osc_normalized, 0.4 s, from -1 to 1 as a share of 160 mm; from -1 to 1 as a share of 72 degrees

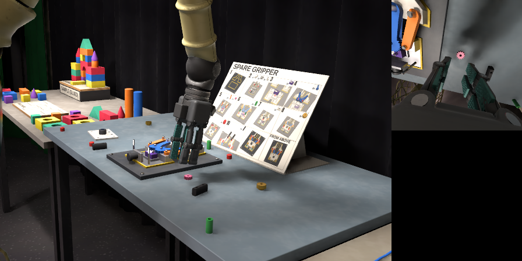R 558 -295 68, -22 4 -97, -12 -99 -1, 37. Base. Camera -123 -1125 408, 63 73 -25, 76 -65 2

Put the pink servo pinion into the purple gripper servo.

[-0.002, -0.002, -0.106, 0.000, 0.000, 0.000, 0.35, 0.000, 0.000, 0.000]
